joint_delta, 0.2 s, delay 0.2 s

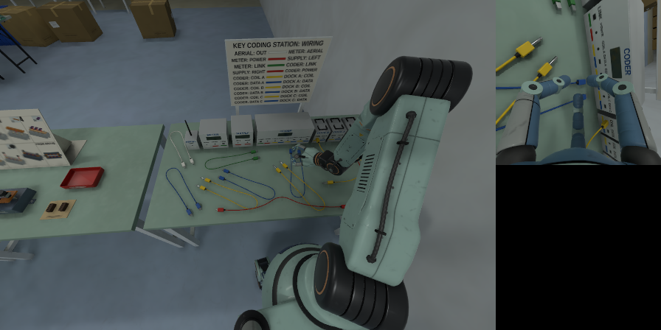R joints 32 44 123 122 48 -110, 496 -143 92, 72 26 -65, 61 -69 39, 30, tips 0 -23 147, 20 12 147, -20 11 147. Torso joints 307. Base. Head -11 56. Camera 39 196 767, 54 -11 -83, -19 -98 0

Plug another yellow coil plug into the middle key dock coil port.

R471567501513527428499i500500500m500500500
